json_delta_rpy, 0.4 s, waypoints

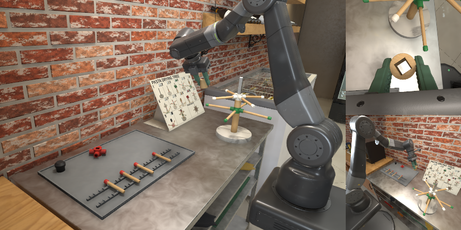R 558 -234 322, -16 -52 -84, -98 -4 21, 32. Base. Camera 18 759 577, 54 -76 -35, -81 -59 5

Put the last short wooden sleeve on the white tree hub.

{"arm": {"position": {"x": -51.2, "y": -131.9, "z": 49.3}, "rotation": {"roll": -2.3, "pitch": -6.7, "yaw": -14.8}, "grip": 0.00}, "base": {"forward": -0.2, "left": -0.2, "turn_left": 0.0}}
